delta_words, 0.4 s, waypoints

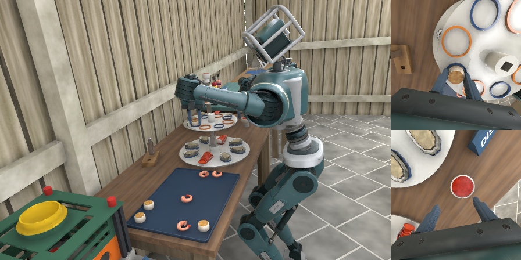R 258 577 1740, -1 100 -1, 92 2 39, 78. L -49 470 1394, 0 100 0, 97 0 -24, 37. Base. Camera 1446, -4 35 94, 99 10 0

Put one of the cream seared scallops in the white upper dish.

R up 1 tipaway 0 L down 1 tipaway 0 open 12 B500500500
